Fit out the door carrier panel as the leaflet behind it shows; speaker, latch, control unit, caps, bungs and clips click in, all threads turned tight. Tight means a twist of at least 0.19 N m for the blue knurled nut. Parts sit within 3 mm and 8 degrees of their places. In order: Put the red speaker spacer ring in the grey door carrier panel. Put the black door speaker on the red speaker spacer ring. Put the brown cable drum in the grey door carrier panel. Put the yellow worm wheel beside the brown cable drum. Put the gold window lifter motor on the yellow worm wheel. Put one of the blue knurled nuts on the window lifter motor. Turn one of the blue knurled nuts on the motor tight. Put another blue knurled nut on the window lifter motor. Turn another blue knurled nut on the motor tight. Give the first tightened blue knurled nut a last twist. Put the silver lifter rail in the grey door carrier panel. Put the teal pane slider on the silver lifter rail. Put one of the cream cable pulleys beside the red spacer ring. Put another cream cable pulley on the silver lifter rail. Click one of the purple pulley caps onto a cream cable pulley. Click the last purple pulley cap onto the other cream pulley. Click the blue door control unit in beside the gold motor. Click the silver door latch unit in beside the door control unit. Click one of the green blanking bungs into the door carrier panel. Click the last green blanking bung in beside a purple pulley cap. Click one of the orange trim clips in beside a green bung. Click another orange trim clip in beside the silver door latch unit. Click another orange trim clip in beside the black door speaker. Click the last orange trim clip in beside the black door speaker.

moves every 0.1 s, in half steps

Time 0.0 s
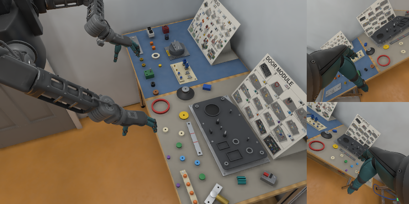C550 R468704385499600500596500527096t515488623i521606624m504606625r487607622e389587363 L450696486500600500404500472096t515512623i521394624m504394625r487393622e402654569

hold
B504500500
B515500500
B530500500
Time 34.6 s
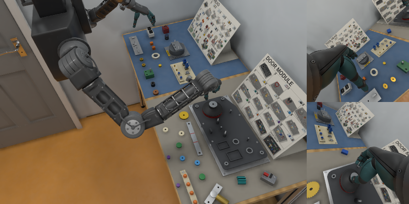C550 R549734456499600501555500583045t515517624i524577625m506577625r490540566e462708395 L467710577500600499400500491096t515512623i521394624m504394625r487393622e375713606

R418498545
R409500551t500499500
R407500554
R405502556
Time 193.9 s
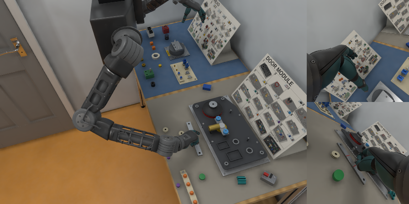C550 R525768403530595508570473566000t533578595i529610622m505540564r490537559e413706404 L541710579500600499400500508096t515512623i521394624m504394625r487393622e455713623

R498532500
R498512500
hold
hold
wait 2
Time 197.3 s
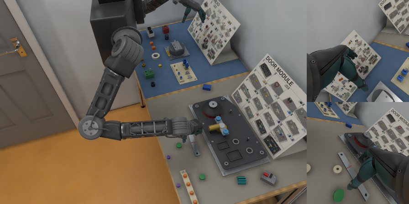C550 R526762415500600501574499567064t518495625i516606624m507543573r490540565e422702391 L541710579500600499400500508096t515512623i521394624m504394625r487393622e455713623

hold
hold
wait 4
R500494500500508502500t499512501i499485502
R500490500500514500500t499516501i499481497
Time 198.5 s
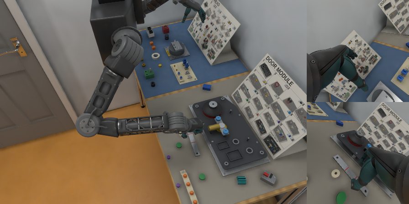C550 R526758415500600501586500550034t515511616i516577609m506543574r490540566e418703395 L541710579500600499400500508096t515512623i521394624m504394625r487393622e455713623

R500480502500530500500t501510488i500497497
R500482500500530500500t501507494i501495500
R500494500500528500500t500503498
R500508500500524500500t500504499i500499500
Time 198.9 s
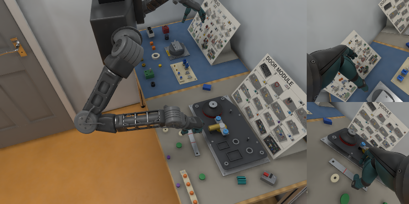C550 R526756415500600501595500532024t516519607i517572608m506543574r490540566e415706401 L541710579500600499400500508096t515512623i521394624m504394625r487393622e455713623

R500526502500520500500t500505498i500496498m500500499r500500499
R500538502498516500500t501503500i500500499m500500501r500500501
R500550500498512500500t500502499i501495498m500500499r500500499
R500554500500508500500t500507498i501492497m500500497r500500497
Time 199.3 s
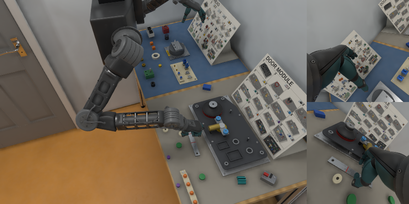C550 R526764415500600501598500521018t517523606i517569606m506543574r490540566e414710407 L541710579500600499400500508096t515512623i521394624m504394625r487393622e455713623

R500550500t500499500i500501501m500501500r499500500
R500542500500502500500t500498501r500500501
R500526500m500500502
Rm500500501
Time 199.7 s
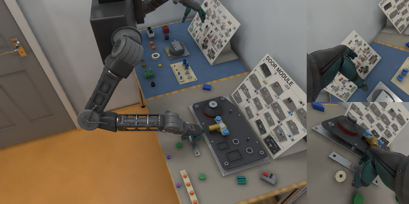C550 R527771415499600501598500520020t516522606i517571607m506544574r490540566e415711410 L541710579500600499400500508096t515512623i521394624m504394625r487393622e455713623

hold
hold
R500514500t501505500i500495500
R500524500
R500522500
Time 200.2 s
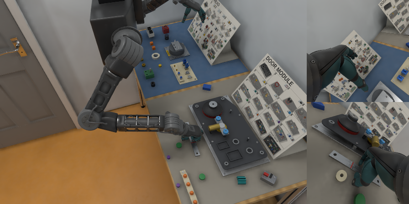C550 R526774415499600501598501520015t517525607i517568608m506544574r490540566e415712410 L541710579500600499400500508096t515512623i521394624m504394625r487393622e455713623

R500508500500500498500i500495500
Rt500501500i500495501
Rt499497500
Rt500500499i500499499
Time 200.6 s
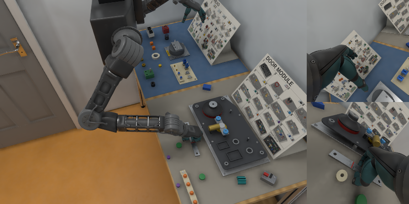C550 R527774415500600501598499520013t517526607i518563608m506544574r490540566e415712410 L541710579500600499400500508096t515512623i521394624m504394625r487393622e455713623

Rt500506497i501495497m500500498r500500498
R498498500t501511496i502491495m500500497r500500497
R500478500t501511496i502490495m500500497
R504452500t501512496i502488495m500500497r500500497
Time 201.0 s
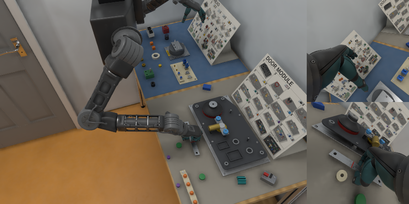C550 R527772415500600501598500520010t518528606i518563607m506544571r490540563e415712410 L541710579500600499400500508096t515512623i521394624m504394625r487393622e455713623

R512422501i502487494m500500497r500500497
R524404505500498500500m500500497
R547402507m500500497r500500497
R569412510500498500500
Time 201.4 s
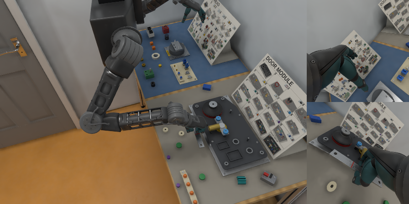C550 R533754416500600501598500521010t518529607i518563608m506544567r490540560e418711405 L541710579500600499400500508096t515512623i521394624m504394625r487393622e455713623

R591436517500496500500m500500497r500501497
R603462520
R611488520500496500500t500512494m500500497r500501498
R613502519500496498500e621526487
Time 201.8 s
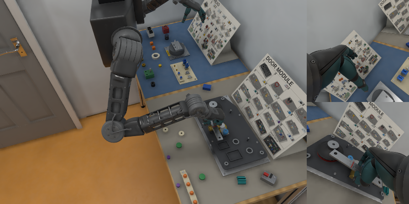C550 R554747420500600501597500524010t518529607i518563608m506544564r490541557e441718397 L541710579500600499400500508096t515512623i521394624m504394625r487393622e455713623

R613514519500494498500e616522499
R611520522m500501499r500501499
R607526520502496498500
R601530518502496498500
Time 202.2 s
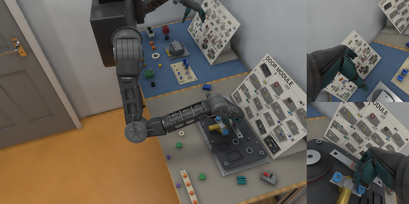C550 R576752424500600501596499527010t518529607i518563608m506545563r490542556e464721397 L541710579500600499400500508096t515512623i521394624m504394625r487393622e455713623

R577536516
R551536511500498498500
R522526507
hold
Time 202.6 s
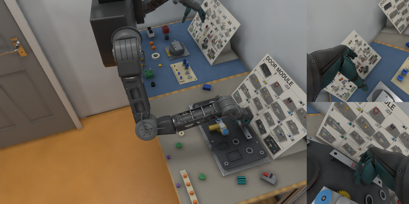C550 R586758426501600501596499528010t518529607i518563608m506545563r490542556e475722401 L541710579500600499400500508096t515512623i521394624m504394625r487393622e455713623

hold
hold
R498502500500496502500
R498506498500494504500
R500508498502494504500
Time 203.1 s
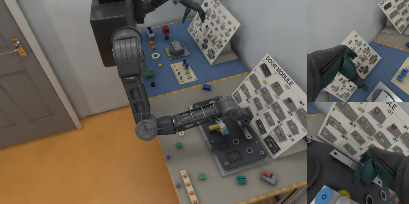C550 R585758426500600501595500530010t518529607i518563608m506545563r490542556e475722401 L541710579500600499400500508096t515512623i521394624m504394625r487393622e455713623

R500508498
R500510500500500500500
R500512500
hold
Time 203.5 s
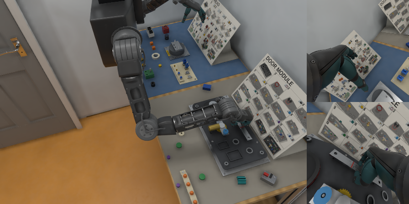C550 R585760425499600502595500531010t518529607i518563608m506545563r490542556e475722401 L541710579500600499400500508096t515512623i521394624m504394625r487393622e455713623

R500502500
hold
hold
R500510500
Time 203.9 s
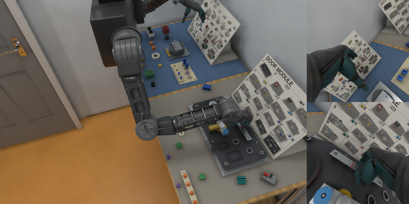C550 R585761425499600502595500531010t518529607i518563608m506545563r490542556e475722401 L541710579500600499400500508096t515512623i521394624m504394625r487393622e455713623

R500518500
R500524500
R500520500t500509496i502490495r500501500
R500512500t500503499i501496499r500501500
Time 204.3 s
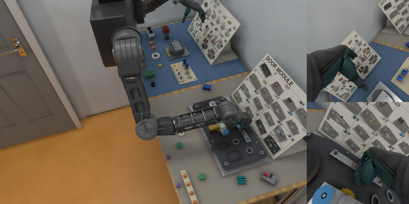C550 R585765425499600502595501531010t518529607i518563608m506545563r490543556e475722402 L541710579500600499400500508096t515512623i521394624m504394625r487393622e455713623

Rt500499500i500501500r500499500
R500498500t500496501i500503500r500499500
R500496500t499494500i499505499
R500480500t499492500i499508499m500499505r500499504
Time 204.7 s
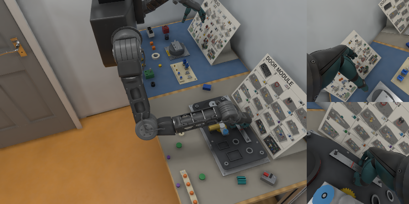C550 R585765425499600502595500531017t517524607i517567608m506545563r490542556e475722402 L541710579500600499400500508096t515512623i521394624m504394625r487393622e455713623

R500464500t499496499i499506500m500498507r500498506
R500454500t500499499m500499508r500498506
R500458500m500500506r500499506
R500472500m500501504
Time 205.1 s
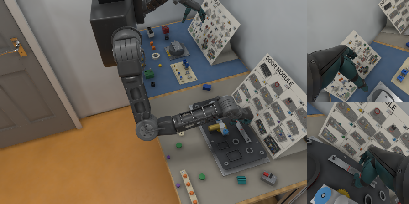C550 R585756425499600501595500531021t517522606i517572608m506543572r490540563e475721400 L541710579500600499400500508096t515512623i521394624m504394625r487393622e455713623

Rm500500503r500500503
hold
hold
R500492500r500500501
R500486500
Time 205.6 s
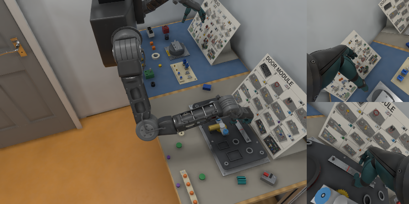C550 R585755425499600502595501531021t517522606i517572608m506543574r490540566e476721399 L541710579500600499400500508096t515512623i521394624m504394625r487393622e455713623

hold
R500496500
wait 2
Rt500500501i500501502m500500501
Rt500495508i500508510m499501511
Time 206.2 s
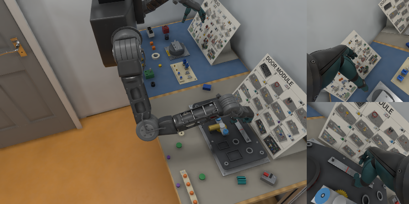C550 R585754425499600502595500531021t517522606i517572608m506543574r490540566e476721399 L541710579500600499400500508096t515512623i521394624m504394625r487393622e455713623

Rt501484516i501520516m498513533
Rt501473516i505528514m499544548
Rt498471509i507524506m501558539
Rt499482502i506512500m502545518
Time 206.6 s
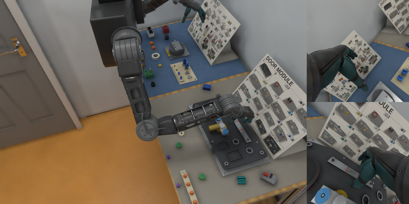C550 R585754425499600502595500531079t518497624i520602625m505579623r490540566e476721399 L541710579500600499400500508096t515512623i521394624m504394625r487393622e455713623

Rt498493499i503504499m502525502
Rt499497499m500511499
hold
hold
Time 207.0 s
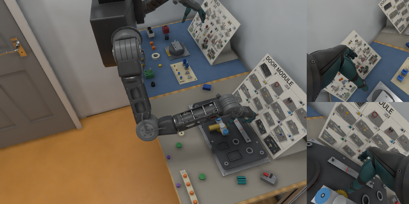C550 R585754425499600502595500531096t516488623i523605624m506605625r490540566e476721399 L541710579500600499400500508096t515512623i521394624m504394625r487393622e455713623

Rm500501500
hold
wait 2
R500480492500506500500t500514502i500492501m500491500
R499462484500512500500t500518502i500488501m500488500
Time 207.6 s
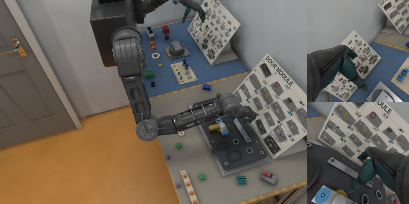C550 R585751425499600502596500529092t516494624i523601626m506602625r490540566e476720399 L541710579500600499400500508096t515512623i521394624m504394625r487393622e455713623

R496458472500522500500i500487500m500488500
R494470462500530500500t499511500i500489500m500488500
R493484456500538500500t499511500i500488500m500488500
R493492452498540500500t500511500i500487500m500488500
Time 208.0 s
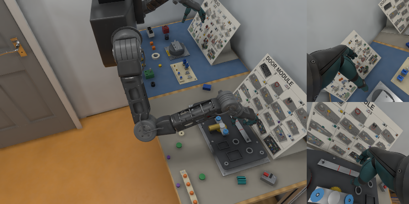C550 R584746417499600502600500507060t515511625i523585626m506586625r490540566e475720398 L541710579500600499400500508096t515512623i521394624m504394625r487393622e455713623

R493498452498540500500t500505500i500490500m500488500
R493500452500538500500t500503500i500495500m500495500
R493504454500538500500t500498500i501500500m500499500
R493506452498540502500t500505499i500497499m500499499r500501499
